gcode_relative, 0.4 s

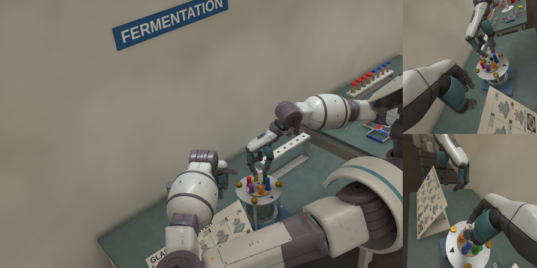R 578 47 311, -16 16 -97, 70 71 0, 5, tips 23 40 153, 26 75 155, 9 56 78. L 580 244 332, 0 1 -100, -67 74 1, 30, tips 22 -33 153, 34 -84 155, 9 -83 154. Base. Camera -386 929 1378, 70 -46 -55, -61 -78 -12

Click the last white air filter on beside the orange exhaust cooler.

T1 G91 G1 X-3.3 Y1.2 Z-22.4 A0.3 B-0.3 C0.0 S0.0
T2 G91 G1 X0.0 Y0.0 Z0.0 A0.0 B0.0 C0.0 S30.6
